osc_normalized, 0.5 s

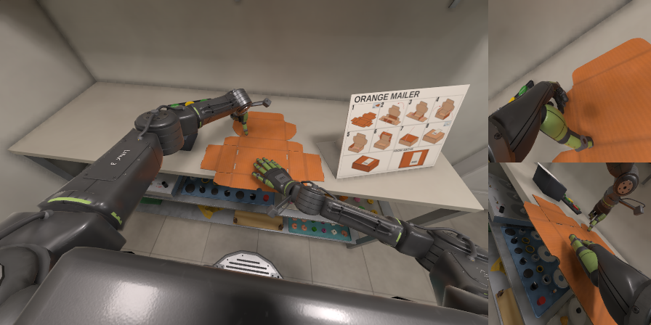R 415 -39 834, 23 16 -96, 78 56 28, 28, tips 56 104 75, 26 140 101, 5 153 102, -18 145 98, -40 120 89. L 702 104 881, 0 -1 -100, -97 -25 1, 61, tips 28 13 120, 18 -76 108, 5 -50 96, -10 -40 66, -21 -39 60. Base. Head 8 54. Camera 97 10 1407, 59 8 -81, 14 -99 0

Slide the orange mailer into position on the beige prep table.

[-0.001, 0.003, -0.055, 0.000, 0.000, 0.000, 0.42, 0.000, 0.000, 0.000, 0.000, 0.000, 0.000, 0.000, 0.000, 0.000, 0.000, 0.000, 0.000, 0.000, 0.000, 0.000, 0.000, 0.000, 0.000, 0.000, 0.000, 0.000, -0.65, 0.067, 0.058, -0.029, 0.000, 0.000, 0.000, -0.001, -0.063, 0.056, 0.000, 0.000, 0.000, 0.000, 0.000, 0.000, 0.000, 0.000, 0.000, 0.000, 0.000]
